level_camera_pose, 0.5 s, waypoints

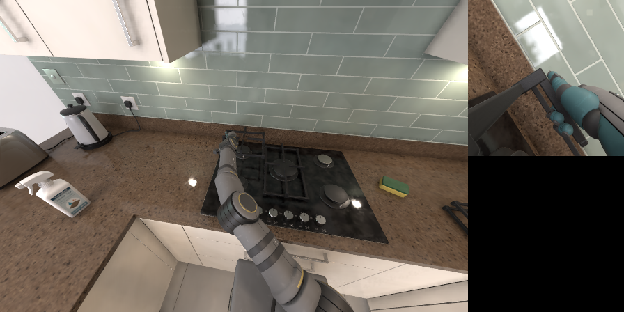R 2 535 688, 21 86 46, -1 -47 88, 0, tips 50 85 63, 18 42 67, 4 39 66. Base. Head 10 43. Camera 618, 0 68 73, 100 0 0
R501634422521586546499453588000t500500500i500500500m500500500 B500500500 E500500

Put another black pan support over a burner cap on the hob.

R502648423522586546499453588000t503496504i500501498m500501497 B500501500
